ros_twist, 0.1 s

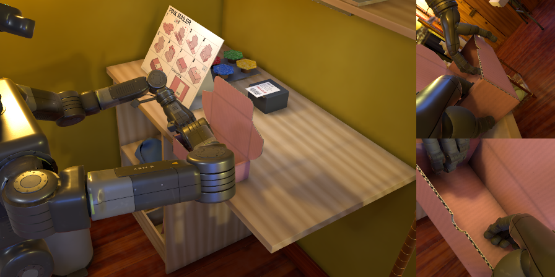R 521 -11 923, -14 -3 -99, 93 35 -14, 79, tips 15 -1 124, 21 94 125, 4 92 125, -13 95 122, -28 96 107. L 555 176 923, 21 -25 -94, 5 97 -25, 11, tips 17 -50 123, 20 -75 125, 4 -76 125, -12 -73 122, -28 -82 109. Base. Camera -66 -849 1797, 47 67 -58, 83 -55 4

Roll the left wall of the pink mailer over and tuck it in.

right_twist: {linear: {x: 0.000, y: 0.000, z: 0.000}, angular: {x: 0.00, y: 0.00, z: 0.00}}
right_gripper: {position: 0.087}
right_thumb: {thumb_x: 0.000, thumb_y: 0.000, thumb_z: 0.000}
right_index: {index_x: 0.000, index_y: 0.000, index_z: 0.000}
right_middle: {middle_x: 0.000, middle_y: 0.000, middle_z: 0.000}
right_ring: {ring_x: 0.000, ring_y: 0.000, ring_z: 0.000}
right_little: {little_x: 0.000, little_y: 0.000, little_z: 0.000}
left_twist: {linear: {x: -0.003, y: 0.004, z: 0.021}, angular: {x: 0.46, y: -0.42, z: 0.06}}
left_gripper: {position: 0.000}
left_thumb: {thumb_x: 0.000, thumb_y: 0.000, thumb_z: 0.000}
left_index: {index_x: 0.000, index_y: 0.000, index_z: 0.000}
left_middle: {middle_x: 0.000, middle_y: 0.000, middle_z: 0.000}
left_ring: {ring_x: 0.000, ring_y: -0.015, ring_z: 0.002}
left_little: {little_x: 0.000, little_y: 0.000, little_z: 0.000}
cmd_vel: {linear: {x: 0.000, y: 0.000}, angular: {z: 0.00}}
